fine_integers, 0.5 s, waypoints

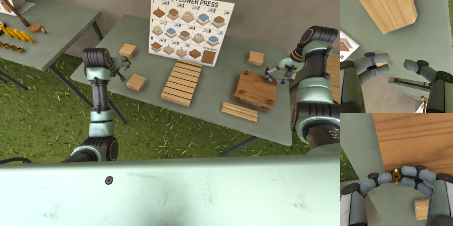R 556 -545 62, 0 0 -100, 49 87 0, 15, tips 0 -16 130, 12 16 131, -12 16 131. L 634 231 86, 58 -1 -82, -47 82 -34, 24, tips 0 22 129, 12 -20 131, -12 -20 130. Base. Camera 117 -3 613, 45 -1 -89, -3 -100 0
55639,-54484,6166,-7942,-30386,10,1545,0,-1639,12962,1151,1640,13084,-1152,1591,13074,63413,23112,8614,-7689,24274,-2508,2417,0,2153,12926,1152,-1985,13064,-1151,-1963,13048,0,0,0

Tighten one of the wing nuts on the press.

55577,-54476,6135,-8390,-30246,-1,747,0,-1704,12969,1152,714,13080,-1152,674,13078,63420,23112,8604,-7688,24271,-2509,2463,0,2146,12928,1152,-1995,13056,-1151,-1989,13060,3,1,-3
